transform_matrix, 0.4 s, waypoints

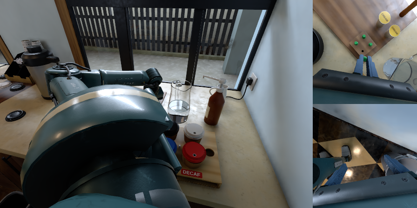R 91 -360 488, 0 -1 -100, 2 -100 1, 110. L 229 659 957, 0 34 -94, 100 1 1, 11. Base. Head 70 36. Camera 59 82 1417, 28 76 -59, 94 -34 0
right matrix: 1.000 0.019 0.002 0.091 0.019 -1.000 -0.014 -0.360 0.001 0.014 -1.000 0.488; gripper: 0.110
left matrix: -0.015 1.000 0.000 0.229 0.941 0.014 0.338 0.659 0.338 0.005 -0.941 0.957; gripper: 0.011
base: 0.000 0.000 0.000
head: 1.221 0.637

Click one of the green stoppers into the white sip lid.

right matrix: 1.000 0.019 0.001 0.091 0.019 -1.000 -0.014 -0.360 0.001 0.014 -1.000 0.488
left matrix: -0.015 1.000 0.000 0.282 0.941 0.014 0.338 0.536 0.338 0.005 -0.941 1.018; gripper: 0.007
